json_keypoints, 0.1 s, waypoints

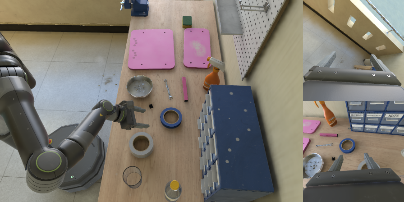R 404 -521 173, 65 -31 -69, -48 -88 -5, 66. L 457 625 547, 48 48 -73, 88 -32 36, 110. Camera 161 -888 1002, 33 42 -84, 75 -66 -3
{"right": {"points": [326.0, -483.8, 256.1, 424.9, -483.5, 175.7, 384.0, -559.0, 171.1]}, "left": {"points": [399.2, 566.5, 634.8, 513.6, 604.1, 570.7, 399.7, 645.1, 523.3]}}

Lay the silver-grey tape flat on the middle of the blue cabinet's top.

{"right": {"points": [316.8, -460.4, 186.5, 410.5, -495.6, 107.6, 347.4, -553.9, 105.5]}, "left": {"points": [399.7, 566.6, 634.7, 514.2, 604.2, 570.6, 400.3, 645.3, 523.2]}}
